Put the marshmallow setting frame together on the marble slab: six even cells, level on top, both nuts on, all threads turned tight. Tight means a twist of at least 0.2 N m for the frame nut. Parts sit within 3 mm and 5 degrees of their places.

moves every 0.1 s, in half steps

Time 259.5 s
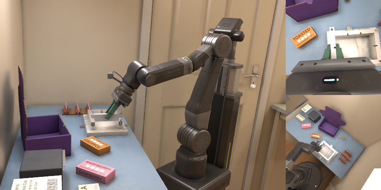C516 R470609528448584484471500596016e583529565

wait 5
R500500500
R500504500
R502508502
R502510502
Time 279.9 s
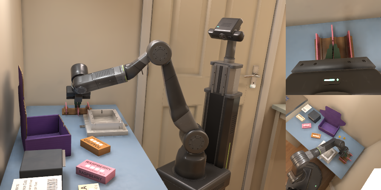C516 R426620592484583554596500528003e521540554

R504454499
R507438495
R517428483
R529432470
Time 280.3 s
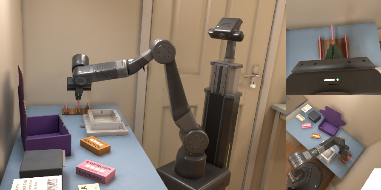C516 R427607590484583554596500528003e526538553

R544452454
R556472442
R566488434
R570496430
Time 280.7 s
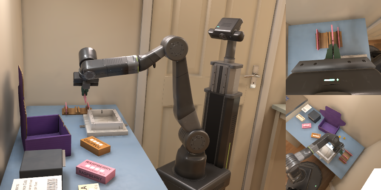C516 R438600578484583554596500528003e538533551

R570500428
R570502428
R570508428
R568516430
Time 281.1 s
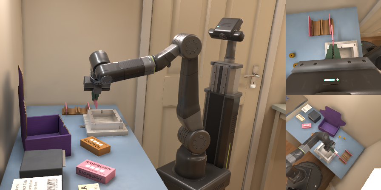C516 R454601562484582554596501528003e550530550

R561526439
R549530449
R534524463
R522514479500500500500
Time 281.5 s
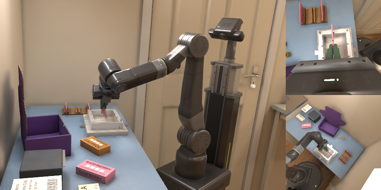C516 R464606551484583554596500528003e555529549

R510506491
R503502496
hold
hold
